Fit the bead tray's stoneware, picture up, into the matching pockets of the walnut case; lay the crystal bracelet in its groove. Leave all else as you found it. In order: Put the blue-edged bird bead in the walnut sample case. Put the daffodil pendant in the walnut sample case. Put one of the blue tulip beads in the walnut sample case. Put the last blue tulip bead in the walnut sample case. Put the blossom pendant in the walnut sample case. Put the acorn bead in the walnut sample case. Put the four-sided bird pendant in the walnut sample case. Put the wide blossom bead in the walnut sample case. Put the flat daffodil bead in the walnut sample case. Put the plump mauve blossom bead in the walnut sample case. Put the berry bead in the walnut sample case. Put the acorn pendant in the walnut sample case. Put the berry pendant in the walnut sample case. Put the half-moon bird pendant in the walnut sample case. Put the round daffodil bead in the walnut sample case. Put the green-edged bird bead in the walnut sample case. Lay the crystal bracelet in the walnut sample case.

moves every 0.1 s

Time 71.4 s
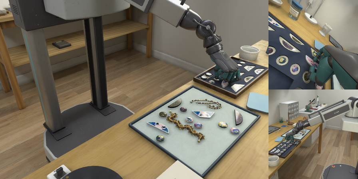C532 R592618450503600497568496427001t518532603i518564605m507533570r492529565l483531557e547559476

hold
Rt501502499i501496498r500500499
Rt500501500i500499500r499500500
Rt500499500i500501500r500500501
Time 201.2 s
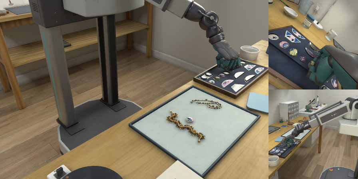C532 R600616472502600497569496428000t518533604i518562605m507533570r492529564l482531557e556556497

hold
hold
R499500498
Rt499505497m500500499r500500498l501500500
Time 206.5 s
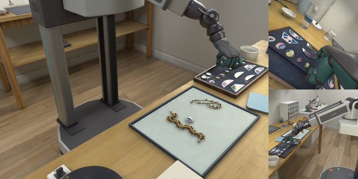C532 R599612469502600498569497427012t518525604i517571606m507533578r492529568l482530562e554552494

R476484466500504500500m499503508
R472493460500504500500i500499500m500501504r500501503l500501502
R470498458500504500500m500501503r500501503l500501502
R470500458500504500500m500501502r500501503l500501502
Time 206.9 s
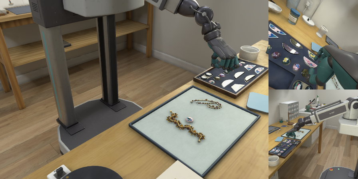C532 R587607453502600498564497424013t517525604i517570605m506535585r492530575l482531566e545548483

R470501457500504500500r500501503l500501505
R470501457499504500500
R469500457499504500500
R470500458500504501500
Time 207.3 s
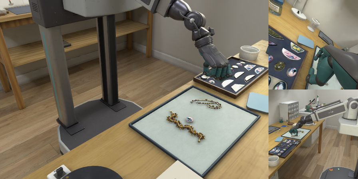C532 R574607435503600498560497420013t517525604i517570605m506536586r492531578l482532570e535548469

R470500458500504501500
R470501458499504500500
R470501457499504500500
R470500457499504501500
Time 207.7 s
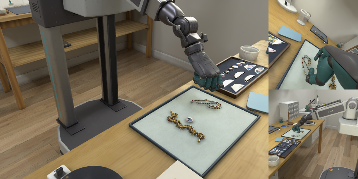C532 R561608417503600498555497417013t517525604i517570605m506536587r492531578l482532570e526549456

R470500458500504501500
R470502459500504500500
R471508460499504500500
R474514464499504501500
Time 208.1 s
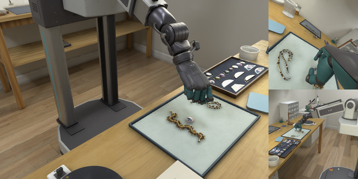C532 R549609400503600498551497414013t517525604i517570605m506536587r492531578l482532570e517550441

R483521475
R492524488500502500500
R498517496
R500508499
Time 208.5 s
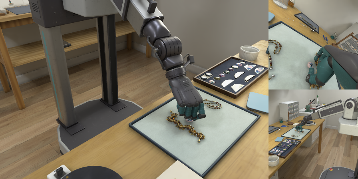C532 R544617393502600498548497412013t517525604i517570605m506536587r492531578l482532570e514557435

R500503499
hold
hold
R501500500
